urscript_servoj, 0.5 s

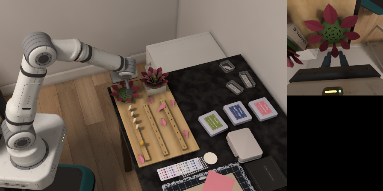R joints -31 20 111 39 52 -108, 422 347 64, -21 46 -86, -91 -41 0, 26. Torso joints 290. Base. Camera 642 -741 1258, -7 64 -76, 100 9 -2
servoj([-0.5410, 0.3512, 1.9391, 0.6831, 0.9110, -1.8926])
rq_move(196)
set_torso([0.290])
set_base([0.000, 0.000, 0.0000])

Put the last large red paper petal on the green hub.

servoj([-0.5445, 0.3546, 1.9462, 0.6817, 0.8930, -1.8869])
rq_move(201)
set_base([0.000, 0.000, -0.0001])
